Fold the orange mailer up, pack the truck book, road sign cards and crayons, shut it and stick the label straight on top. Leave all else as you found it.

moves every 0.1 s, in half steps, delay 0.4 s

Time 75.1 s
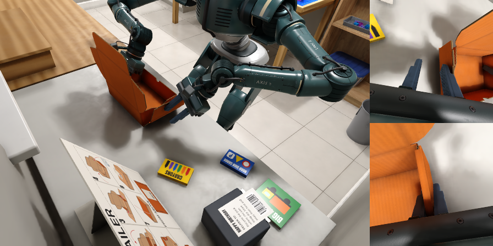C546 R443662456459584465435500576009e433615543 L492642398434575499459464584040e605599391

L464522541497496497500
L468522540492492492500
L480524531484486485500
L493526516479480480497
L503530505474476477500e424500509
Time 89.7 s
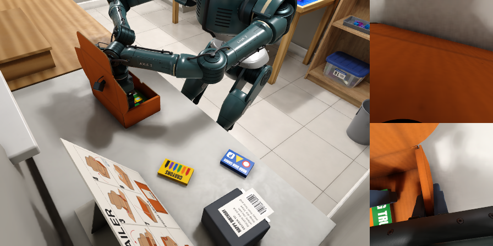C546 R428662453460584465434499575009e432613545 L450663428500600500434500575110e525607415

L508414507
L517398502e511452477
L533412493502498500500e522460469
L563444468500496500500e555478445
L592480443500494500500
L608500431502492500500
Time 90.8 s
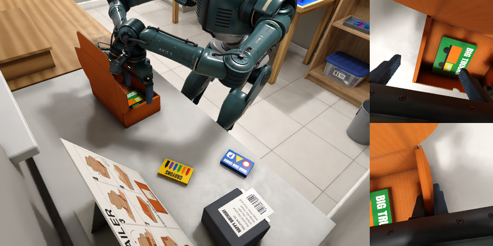C546 R428662453460584465434499575009e432613545 L470641419499600500430499572110e542599399

L610506431500492498500e616494487
L610506431502492498500e618494497
L608504431502492500500e612490506
L608504431500492500500e605484514
L608506433500494498500
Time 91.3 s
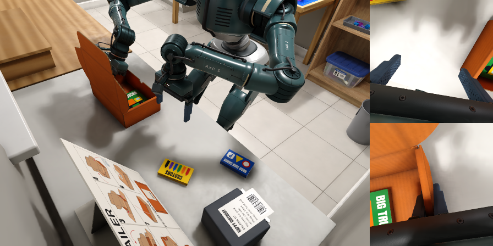C546 R428662453459584465434499575009e432613545 L500641400500600500426500567110e573600388

L608504433500494498500
L606502432500492498500
L601502437500492498500
L563502462
hold
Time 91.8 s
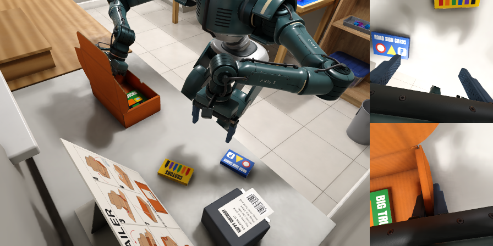C546 R428662453460584465433499575009e432613545 L529643381500600500421500562110e604597390

L500500498
hold
L498506498
L496532499
L495560497
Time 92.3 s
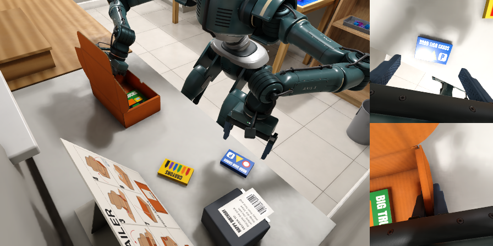C546 R428662453459584465434499575009e432613545 L549644369500600500418500558110e619594396

L495574497
L495570497
L496554499
L498534498
L500518500
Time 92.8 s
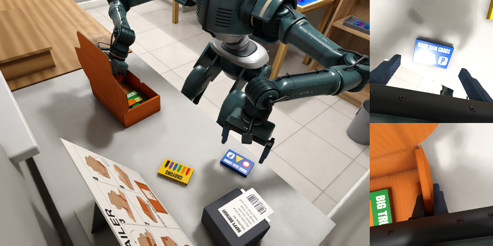C546 R428662453460584465434499575009e432613545 L549650368500600500418500558110e618595396

L500510500
hold
hold
L500500500500500500473
hold
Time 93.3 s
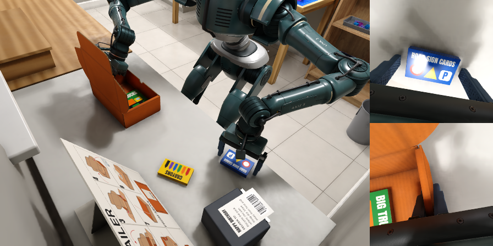C546 R428662453460584465434499575009e432613545 L548663368500600500418500558110e617598396

hold
hold
hold
hold
hold
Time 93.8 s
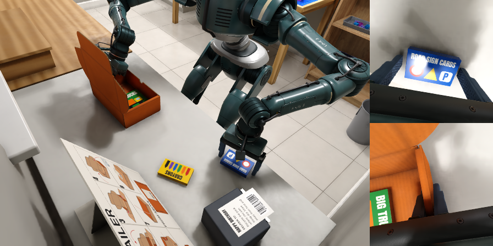C546 R428662453460584465434499575009e432613545 L548664368500600500418500558099e617598396

hold
L500444500500500500490
L497390503
L479378515
L457400530502502500500e468486483
L425440549502506500500e441496474
L401478563500508500500e422508470
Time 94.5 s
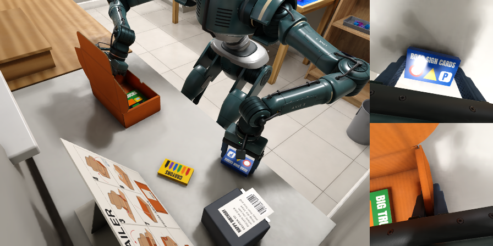C546 R428662453460584465434499575009e432613545 L548659368500600500418500558089e618597396

L389500572500508500500e408512471
L389502572500506500500e399516477
L389500574500508500500e394516484
L389500574500508502500e386508492
L389500572500508502500
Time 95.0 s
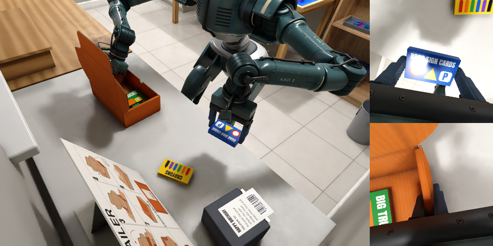C546 R428662453459584465434499575009e432613545 L533638378500600500421500561089e606595391

L391500571500508502500
L391500573500508502500
L391500573500508500500
L389500574500508500500
L389500574500508502500
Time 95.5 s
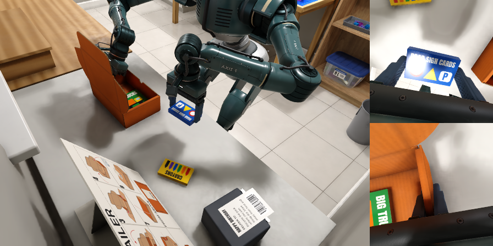C546 R428662453460584465434499575009e432613545 L503638398501600500425500566089e576598388

L391502571500506502500e392486560
L394506568500506502500e404484566
L414532556500506502500
L441564540500506502500
L469586519
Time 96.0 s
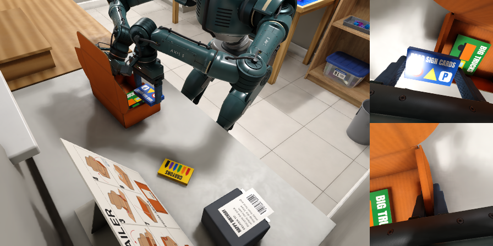C546 R428662453460584465434499575009e432613545 L473638418501600500430501572089e544598398

L489590505
L499568496
L502538498500500500500
L502518498
L500508498500500500512
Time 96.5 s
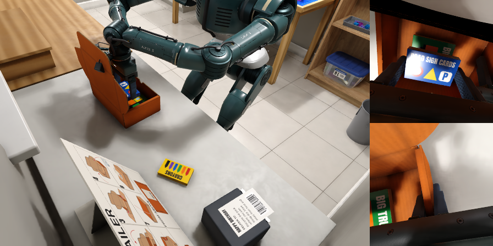C546 R428662453460584465434499575009e432613545 L453649432500600500434500575089e526601412

hold
hold
hold
hold
hold
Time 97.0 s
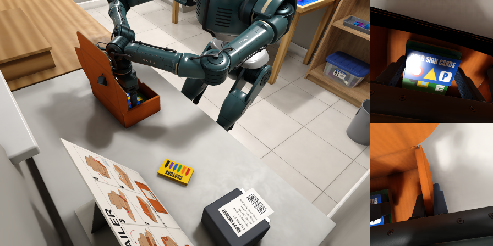C546 R428662453460584465434499575009e432613545 L453659432500600500434500575090e526606413

L500456500
L503414497
L517404482e509450477
L537424463e531462463
L560454438e556480447
L578482417e578496438
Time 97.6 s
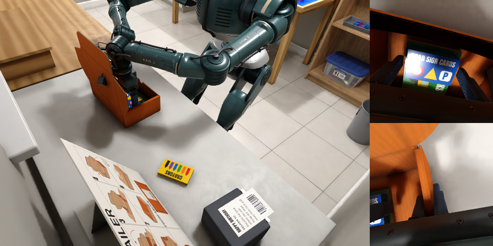C546 R428662453460584465434499575009e432613545 L453656432500600500434500575101e526605413

L587494409e593500439
L589496409e593504449
L587496411e593502457
L587496409500502498481
L578500407500516498500
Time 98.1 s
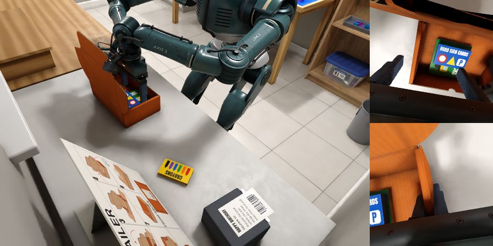C546 R428662453460584465434499575009e432613545 L466639419500600500434500575101e538597401

L567502405500534500500
L547508416500548500500
L530510430500558498500
L519512438498564498500
L516512441498564500500
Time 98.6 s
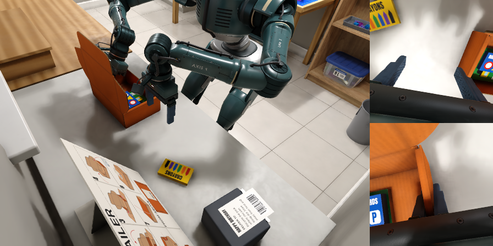C546 R428662453460584465433499575009e432613545 L489638393500600500438500578087e563597390

L516512441500564500500
L516512441500564500500e504492499
L513512440498564500500e502490500
L514510444498560500500
L509506465500538500500
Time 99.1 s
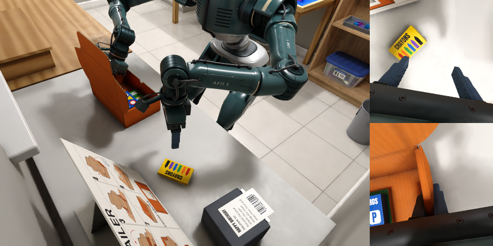C546 R428662453460584465433499575009e432613545 L497641374500600500486500599082e571597388

hold
L500500500498502498500
hold
hold
L498532498
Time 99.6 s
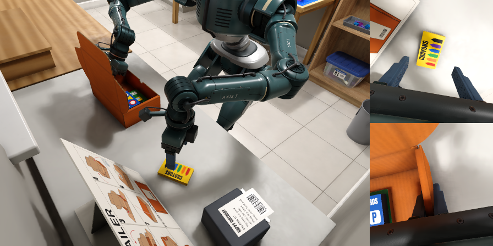C546 R428662453460584465434499575009e432613545 L501644359500600501538499593082e571596388

L495564497
L495576495
L495570497
L496554499
L498536500
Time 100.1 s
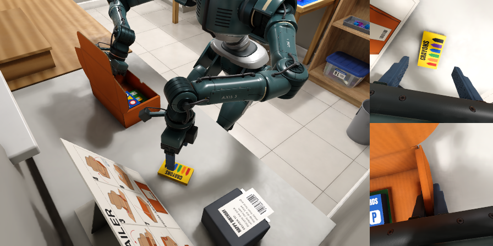C546 R428662453459584465434499575009e432613545 L501646359500600500538500592082e570597388

L500518500
L500510500
L500504498
hold
hold
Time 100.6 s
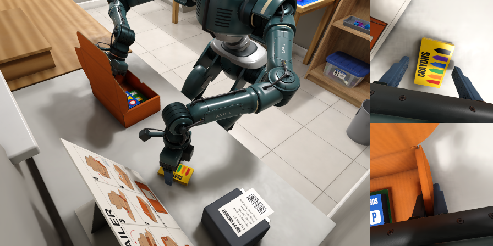C546 R428662453460584465434499575009e432613545 L500662359500600500538500592082e569604389

L500500500500500500468
hold
hold
hold
hold
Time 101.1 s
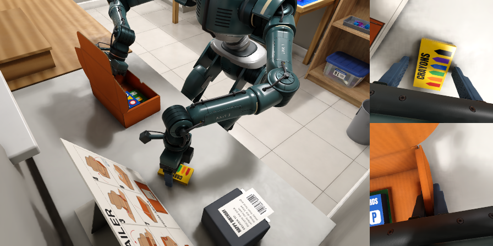C546 R428662453460584465434499575009e432613545 L500664358500600500538500592082e569604389

hold
hold
L500500500500500500493
L500500500500500500504
hold
hold
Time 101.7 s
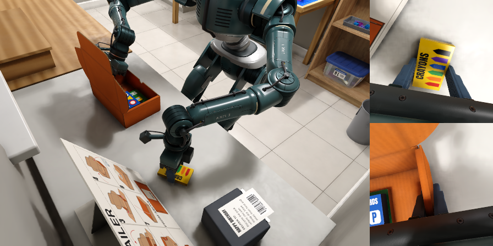C546 R428662453460584465434499575009e432613545 L500664359500600500538500592054e569604389

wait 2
L500444500
L498392502500498500500e502450491
L495380515500484500500
L493404532502468500500
L490440547502454500500
L486474558500442500500
L485496561500436500500
L485500561502434500500
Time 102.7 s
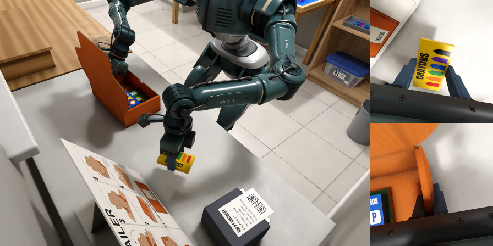C546 R428662453459584465434499575009e432613545 L500646360500600500534500594054e570597388

L485500561502434500500e494504501
L481500564500436500500e492500502
L471500574500438500500e479504505
L457500585500444502500e461506509
L436502592500462500500e434504517
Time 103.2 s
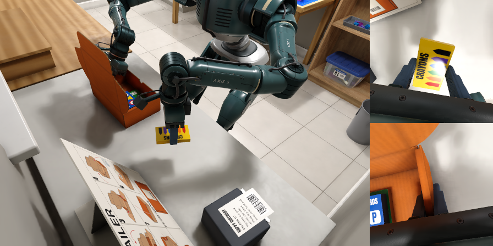C546 R428662453460584465434499575009e432613545 L497638375500600500481500598054e570596388

L420502593502484500500
L412500593
L410498592
L410500592
L411504591
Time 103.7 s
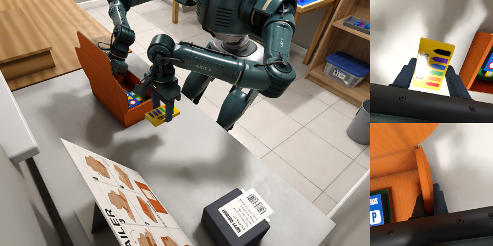C546 R428662453460584465434499575009e432613545 L487638396500600499435501576054e560597390

L420520583e425496559
L433540568
L459566538
L487582513
L500566500
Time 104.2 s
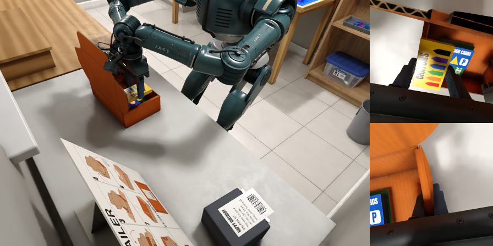C546 R428662453460584465434499575009e432613545 L463638422501600500434500575054e534597404

L502538498
L500518498
R500504500498500500516 L500508498500498500514
hold
R500502500500500500500
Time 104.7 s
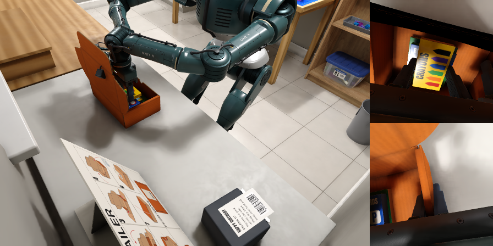C546 R428662453460584465434499575009e432613545 L453654432500600500434500575054e526603412

hold
hold
hold
hold
R500500500 L500496500
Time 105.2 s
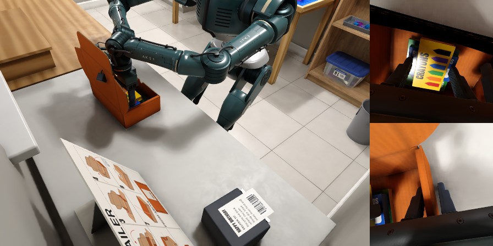C546 R428662453460585465434500575025e432613545 L453656432500600500433500575068e526604413

R500486500e498480502 L500484500e500480500
R500468500e498462500 L500466500e500462500
R500452500e498454500 L500452500e500454500
R500450500e498456500 L500450500e500456500
R500454500e500460500 L500456500e500458500
R500458500e500460500 L500460500e500460500
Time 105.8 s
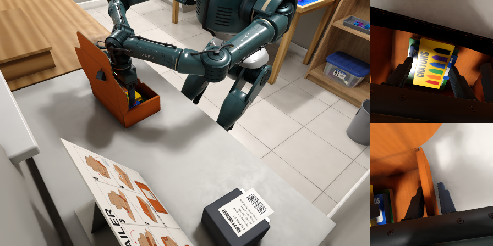C546 R428660453460585465434500575025e432612545 L453653432500600500433500575068e526603412

R500464500e500462500 L500464500e500462500
R500474500e502466500 L500474500e500468502
Le498484502
hold
hold
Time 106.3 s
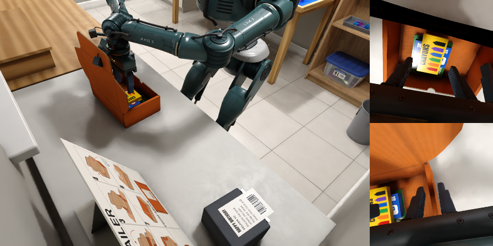C546 R428647453460584465434500575025e432600545 L453641432500600500433500575068e526591412

hold
hold
R492478512498468500515 L523482474501530514472
R487458525498438500500 L546464447502560526500
R486446530496426501500 L556458439501570533500
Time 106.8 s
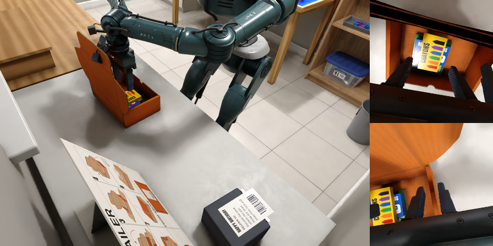C546 R428645453460585465434500575025e432596545 L453639432500600500433500575068e526587413

R486450530496424501500 L555462443501572533500
R484452530496426501500 L553464443501572531500
R486450528498426500500 L551464444501570531500e602494459
R482450522498424500500 L551464444503570530500
R475452518496424501500 L546462441503572530500
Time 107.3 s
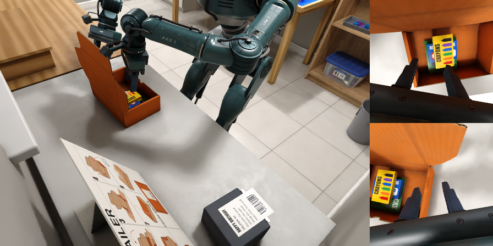C546 R426636458479584450408500539040e430590558 L463632421482598505471490595045e542587400

R462456504498426500500 L526464433501572531500
R451460490498430500500 L500466426500568529500
R445468473498442500500e487484405 L476474429501556524500
R441478464498456500500 L460478437500546520500
R454486469498470500500 L463484455499532515500
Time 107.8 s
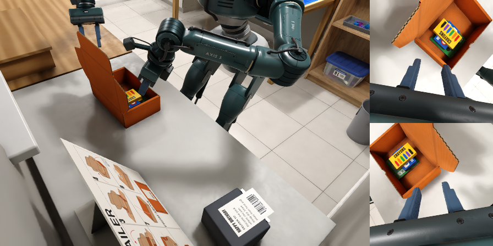C546 R420623465517583446404500471040e431583567 L476621405463589526540489591040e569587389

R479496486 L481492480499514506500
R496500499500498502500
hold
hold
R508518492 L492518508498500500500
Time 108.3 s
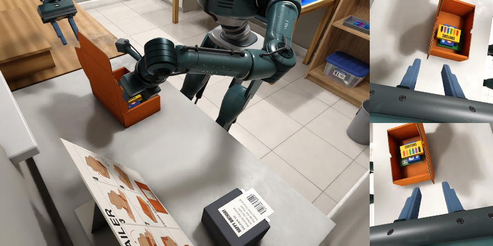C546 R406617458539581457425501434040e429580543 L469615389462581544575499566040e560585391

R517534484498500502500 L483536518
R520542481 L478544523
R518540482 L480540521498500500500
R515534484498502500500 L485532518
R512524487 L488524513
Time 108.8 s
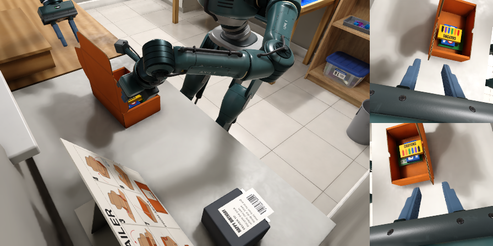C546 R408619457538582457425500434040e429580542 L468618391462582543575500566040e559586392

R507512492 L493512508
R502504498
hold
R498500500500500500460 L500500500500500500460
R500500500
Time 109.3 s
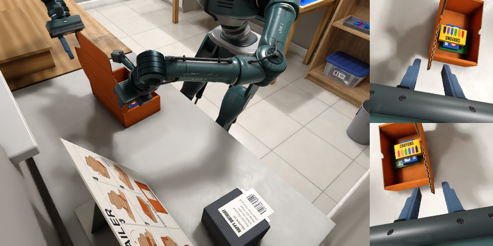C546 R412628453537582456425499434040e430586542 L463627395462582542575501566040e556591394

hold
hold
hold
hold
hold
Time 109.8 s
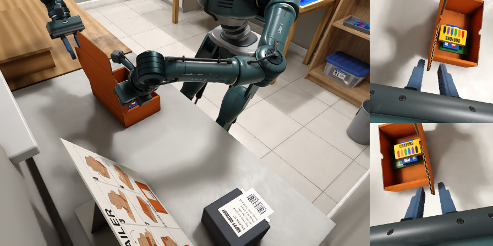C546 R412628453537582456425499434022e430586542 L463627396462582542575501566021e556591394

hold
R505500505500518500500 L505500505500484502500
R512500510500536500500 L511500512500464502500e556506486
R519502514500550500500 L514500517500448502500e568502483
R523502513502560500500 L515500521500440502500e564500486
R527502512502566498500 L513500524500434502500e551502491
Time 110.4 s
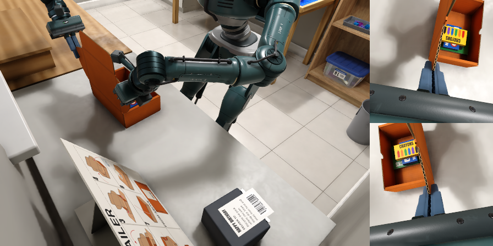C546 R412628453537582456425499434002e430586542 L463627395461582542575501566002e556591394

R529504510503568497500 L510498526502432500500
R529504504503568497500 L506498527502430500500
R531504501503568497500 L502500528502430500500
R532506497502568498500 L498502529500432502500
R529508494500568498500 L496502528499432504500
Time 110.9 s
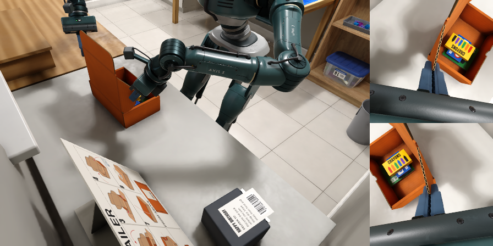C546 R417628455512581442403497477002e430585560 L467627401445581519535502593002e572592390

R529508492496564499500e498512451 L493502526497434507500
R527512492494560501500 L491504526498440509500
R525516494489552505500 L495508526495448513500
R524520499486542509500 L501512522490458519500
R520526506479526517500 L506516519483474524500
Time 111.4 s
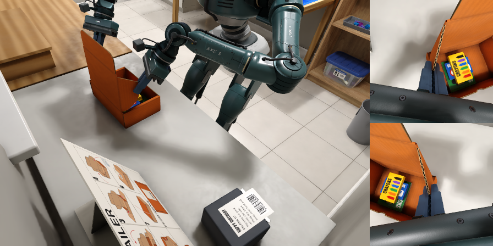C546 R426628455474579445409498540002e430585559 L467627409443580482472501596002e568595391

R517532513477512524500 L514522515478488529500
R516536517475506528500e513542513 L518528515474496530500
R514540517473504528500 L516530515472498531500e521534510
R512540516473502528500 L515530511470498531500e517534513
R509540514477502526500 L512530510473498528500e514534517
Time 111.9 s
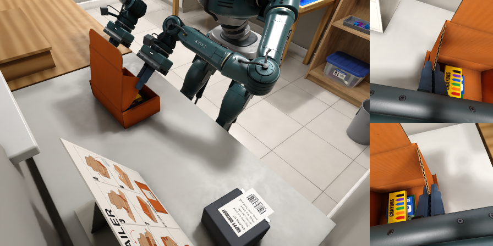C546 R432630454444566450433500575002e431593549 L467630415445568451434500575002e558603398

R506536511480502523500 L510526506477498524500
R504532509485502518500 L505522505482498518500
R501522506493502508500 L502512502490500510500
R499514504
hold
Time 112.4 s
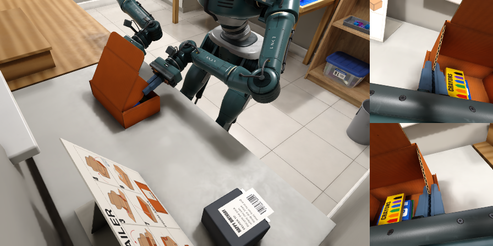C546 R437638457429532437434501575002e435605553 L471638419430533437433499574002e563613401

hold
hold
R500500500500500500500
hold
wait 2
R500500500500500500500 L500500500500498500500
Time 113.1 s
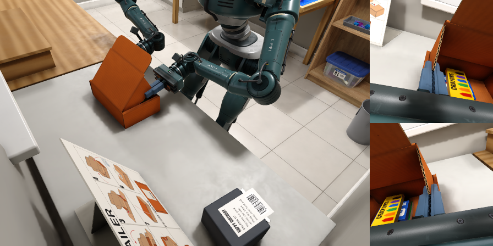C546 R438641458426519435434501575002e438609553 L472641420427520435434499575002e565616403

hold
hold
hold
R500500500500500500514
hold
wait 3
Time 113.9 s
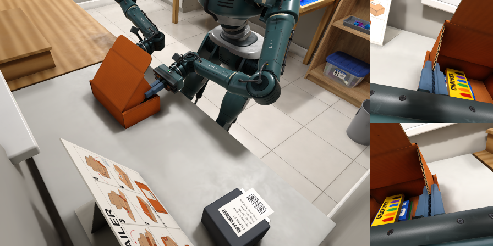C546 R438641458426519435434500575002e438609553 L472641420427521435433498574002e565616403

R514500515500502498500
R537500539501502496500
R528494551515500484500
R491484553534498468500
R468476542546494459524e481438562
